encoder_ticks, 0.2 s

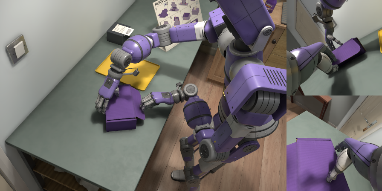R joints 74 31 -63 91 62 -64 -3, 528 -42 83, -3 -6 -100, 59 80 -7, 96, tips 10 -11 123, 21 104 125, 4 103 125, -12 104 122. L joints 28 7 -77 107 -66 -92 79, 364 -55 46, 63 12 -77, -76 -14 -64, 15, tips 16 -36 122, 21 -65 124, 4 -68 124, -12 -66 122. Torso joints 487. Base. Camera 477 705 994, -8 -66 -75, -100 4 8
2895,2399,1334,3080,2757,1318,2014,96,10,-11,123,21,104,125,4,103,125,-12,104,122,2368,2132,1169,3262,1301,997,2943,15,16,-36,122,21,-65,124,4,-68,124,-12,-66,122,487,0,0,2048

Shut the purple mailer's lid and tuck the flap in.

2886,2401,1334,3081,2755,1328,2014,85,21,-6,125,21,103,125,4,103,125,-12,104,122,2365,2127,1177,3288,1315,986,2913,8,16,-41,121,21,-62,124,4,-65,124,-12,-64,122,487,0,0,2048
